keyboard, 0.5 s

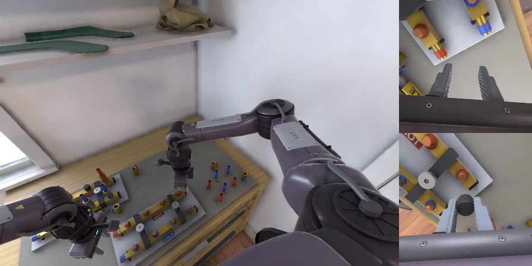R -67 639 374, 0 100 0, 6 0 100, 24. L -330 655 164, 0 100 0, 0 0 -100, 39. Base. Camera 764, 0 67 74, 100 0 0

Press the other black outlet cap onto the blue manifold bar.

R> a86 f18 s44 e10 x24 L> a122 f29 s73 q30
